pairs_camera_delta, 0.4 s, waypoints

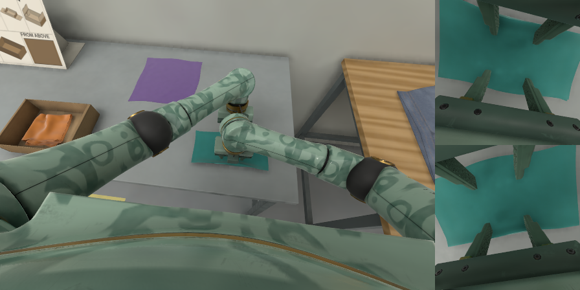R 49 39 643, 1 32 95, 100 9 -4, 59. L 56 -35 679, -3 67 75, -99 -10 5, 60. Base. Head 7 63. Camera 1400, 0 -45 -89

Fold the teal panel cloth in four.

R: position x=+2 y=+6 z=+11 rotation rx=+0.1 ry=+0.0 rz=+0.0 | L: position x=+1 y=+7 z=+11 rotation rx=+0.1 ry=+0.1 rz=-0.1
